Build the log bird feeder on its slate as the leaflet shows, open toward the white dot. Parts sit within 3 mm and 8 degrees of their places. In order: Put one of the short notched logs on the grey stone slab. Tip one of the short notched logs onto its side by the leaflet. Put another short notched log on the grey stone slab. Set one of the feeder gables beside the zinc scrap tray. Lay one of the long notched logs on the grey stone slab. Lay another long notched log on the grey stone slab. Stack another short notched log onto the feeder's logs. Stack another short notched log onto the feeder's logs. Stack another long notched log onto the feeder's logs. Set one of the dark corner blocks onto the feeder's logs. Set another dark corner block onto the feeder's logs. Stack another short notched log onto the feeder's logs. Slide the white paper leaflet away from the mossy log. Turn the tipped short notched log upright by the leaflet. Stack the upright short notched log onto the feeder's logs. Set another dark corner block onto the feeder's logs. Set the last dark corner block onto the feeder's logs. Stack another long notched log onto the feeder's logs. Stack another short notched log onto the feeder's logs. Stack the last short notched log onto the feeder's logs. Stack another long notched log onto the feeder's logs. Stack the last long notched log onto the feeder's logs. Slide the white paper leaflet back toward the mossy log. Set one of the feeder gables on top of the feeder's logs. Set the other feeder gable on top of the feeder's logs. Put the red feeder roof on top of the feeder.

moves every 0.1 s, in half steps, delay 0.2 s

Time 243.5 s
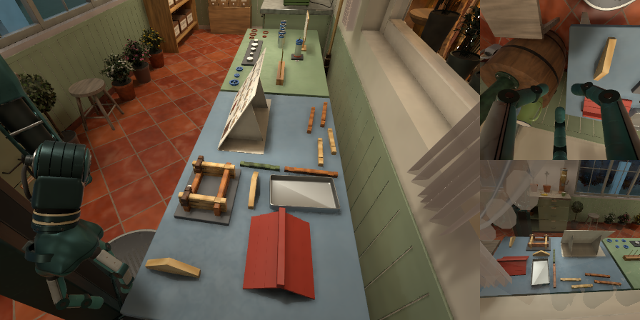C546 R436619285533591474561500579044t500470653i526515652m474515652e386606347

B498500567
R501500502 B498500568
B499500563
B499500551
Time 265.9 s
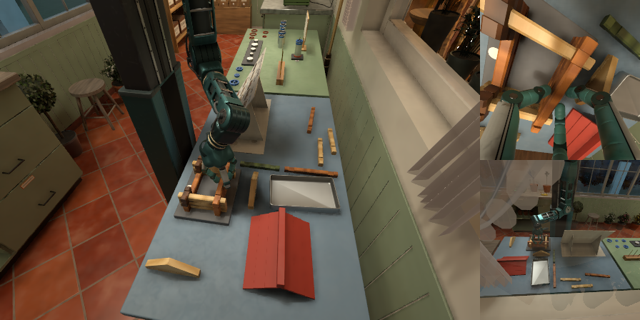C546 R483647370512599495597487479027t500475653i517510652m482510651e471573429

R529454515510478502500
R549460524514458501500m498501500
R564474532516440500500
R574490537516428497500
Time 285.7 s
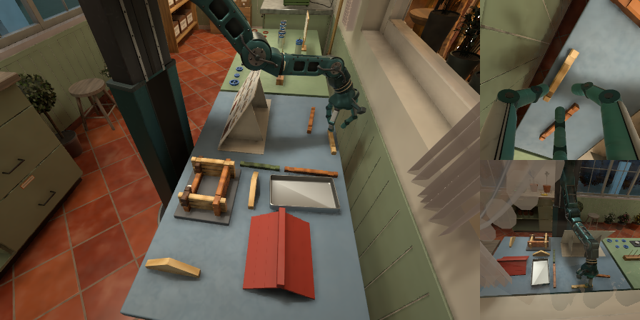C546 R590648436500600500401500516043t500470652i526515652m474515652e509574432

R500514500e496528498
hold
hold
hold
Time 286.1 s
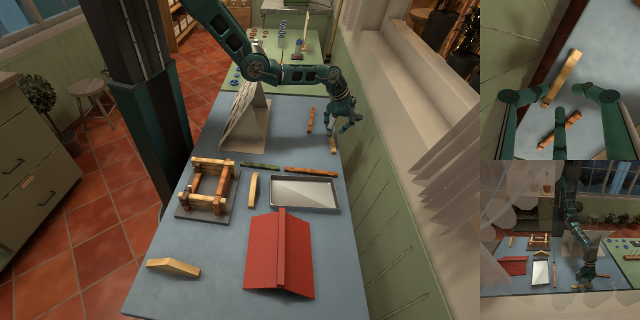C546 R590652436500600500401500516043t500470652i526515652m474515652e508580432

hold
R500508494
R498514491
R498510494
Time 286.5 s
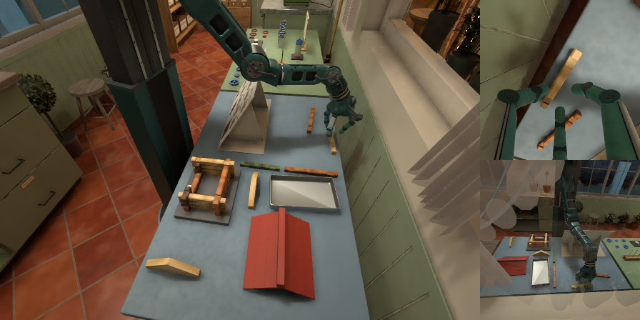C546 R590653436501600500401501516043t500470652i526515652m474515652e508580432

R499504498
hold
hold
hold
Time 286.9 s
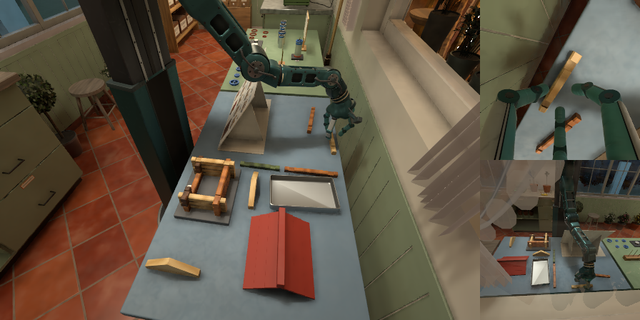C546 R590654435501600500401501516043t500470652i526515652m474515652e508580431

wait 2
R500518500500500503500
R500534500t500504499i495497499m504498499
R500540500t500502500i499499500m501500500
R500534500t500504501i497498501m503498501
R500524500t500503501i497498501
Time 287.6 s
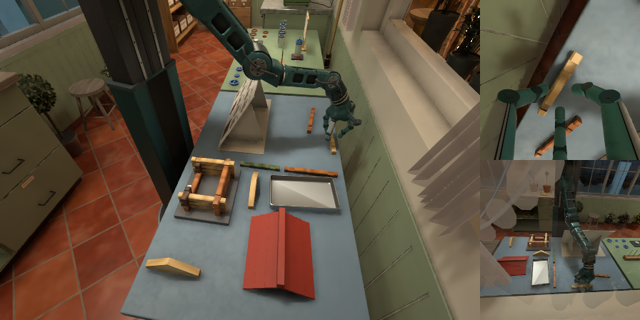C546 R589659434499600500401499516039t500472652i524514652m476514652e512578432

R500514500t500505500m503498500
R500508500t500506500i495497500m505497500
Rt500505500i495497500
Rt500505500i495497500m504498500
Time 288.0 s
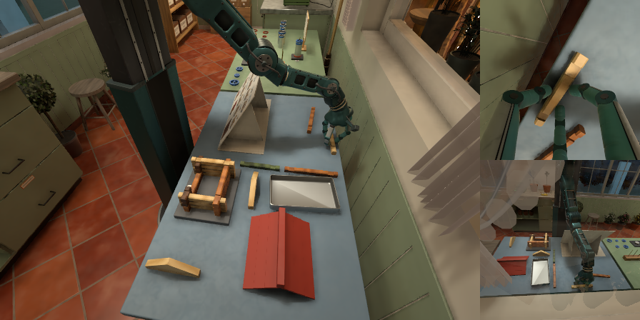C546 R589664434499600500401499516032t500477653i521512653m478513652e514575432

Rt500500499i500500499m505497500
Rt500500499
R498500501500498500500m506497499
R500498500t500503499i498499499m502499498
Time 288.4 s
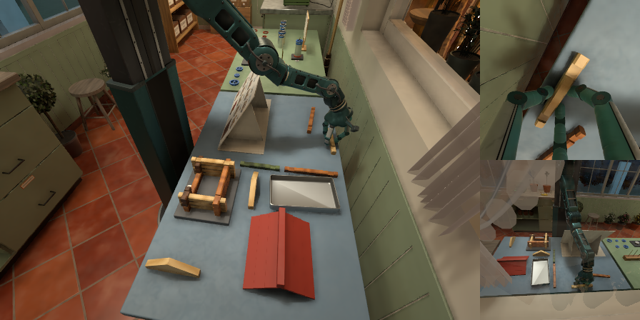C546 R590664435499600500401499516026t500478653i519511653m482510653e514575432

R500488500t500507498i493496498m505497497
R499476498
R492462494502502506500i495497498
R484454485506506516500t500506498i498498499
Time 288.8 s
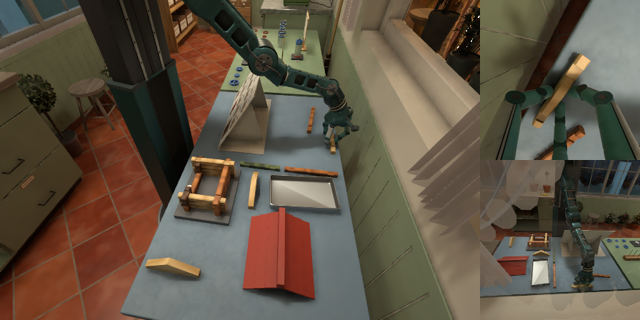C546 R590662435499600500401499515023t500478653i517510652m485509652e512577432

R463456466513514531500i498498499
R439462444520520546500
R419468430527528553500i499498499m503497498
R407470422530534553500i499498499m501498499
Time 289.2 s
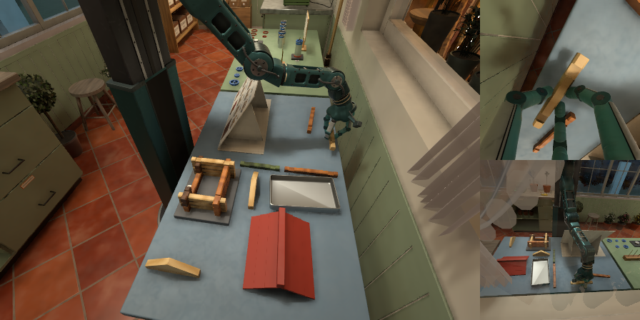C546 R583653430485599507404483522022t500478653i516509651m485508652e512578427

R400474420530540545500i499498499m501498499
R394476419528542536500i499497500m500497500
R391480422522544526500i500497500m500497500
R391480422518548519500t500507497i500497500m500497500
